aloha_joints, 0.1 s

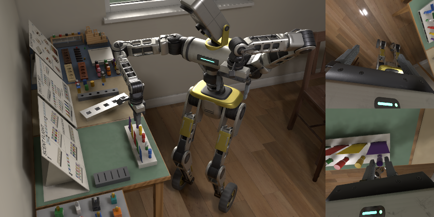R joints 80 59 -95 114 -101 79 88, 390 -242 872, 0 0 -100, -53 -85 0, 28. L joints -16 137 44 111 138 -90 45, 338 222 1191, 0 0 -100, 0 -100 0, 110. Torso joints 418. Base. Camera 1532 627 2015, -68 -43 -60, -53 85 0
[-0.275, 2.383, 0.763, 1.929, 2.412, -1.570, 0.792, 1.00, 1.389, 1.029, -1.665, 1.992, -1.763, 1.380, 1.541, 0.25, 0.418, 0.000, 0.000, 0.000]

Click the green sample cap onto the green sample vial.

[-0.276, 2.383, 0.763, 1.929, 2.412, -1.570, 0.792, 1.00, 1.392, 1.030, -1.663, 1.993, -1.759, 1.384, 1.541, 0.25, 0.418, 0.000, 0.000, 0.000]
